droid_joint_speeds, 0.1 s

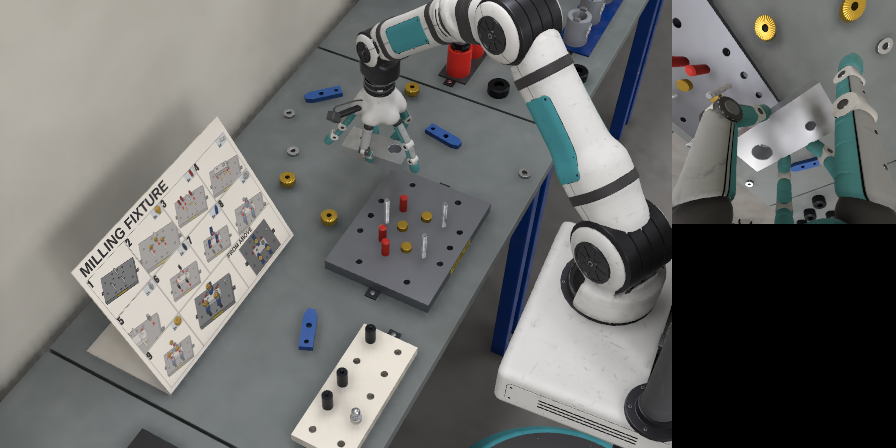R joints 29 42 91 0 47 61, 577 -284 136, 1 0 -100, 0 -100 0, 58, tips 0 -38 146, 94 -30 144, 21 30 146, -21 30 146, -91 -29 144. Torso joints 772. Base. Camera 25 975 1497, 30 -58 -76, -90 -44 -2

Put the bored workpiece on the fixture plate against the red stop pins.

[-0.06, -0.37, 0.64, 0.00, -0.31, -1.35, 0.73, 0.000, 0.000, 0.000, 0.000, 0.000, 0.000, 0.000, 0.000, 0.000, 0.000, 0.000, 0.000, 0.000, 0.000, 0.000, 0.000, 0.000, 0.000, 0.00]
